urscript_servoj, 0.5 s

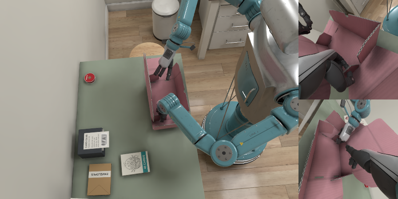R joints 119 44 -120 116 58 -33 34, 532 -116 105, 25 -5 -97, 57 81 11, 0, tips 65 96 80, 23 66 97, 4 68 103. L joints 82 27 -78 87 72 -72 -37, 562 107 27, 23 35 -91, -5 94 35, 0, tips 18 -35 106, 19 -50 107, 7 -45 63. Torso joints 245. Base. Camera 603 563 1143, 0 -45 -89, -100 8 -4
servoj([2.0708, 0.7665, -2.0939, 2.0276, 1.0083, -0.5846, 0.5958]) # right
rq_move(255) # right
set_thumb([0.065, 0.096, 0.080]) # right
set_index([0.023, 0.066, 0.097]) # right
set_middle([0.004, 0.068, 0.103]) # right
servoj([1.4345, 0.4781, -1.3622, 1.5100, 1.2604, -1.2490, -0.6415]) # left
rq_move(255) # left
set_thumb([0.018, -0.035, 0.106]) # left
set_index([0.019, -0.050, 0.107]) # left
set_middle([0.007, -0.045, 0.063]) # left
set_torso([0.245])
set_base([0.000, 0.000, 0.0000])

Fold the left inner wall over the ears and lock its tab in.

servoj([1.9217, 0.8104, -1.9764, 2.1508, 0.6377, -0.8985, 1.0410]) # right
set_thumb([0.064, 0.096, 0.079]) # right
set_index([0.023, 0.066, 0.096]) # right
servoj([1.4328, 0.4707, -1.3685, 1.4978, 1.2591, -1.2524, -0.6472]) # left
rq_move(254) # left
set_thumb([0.017, -0.052, 0.096]) # left
set_index([0.023, -0.037, 0.099]) # left
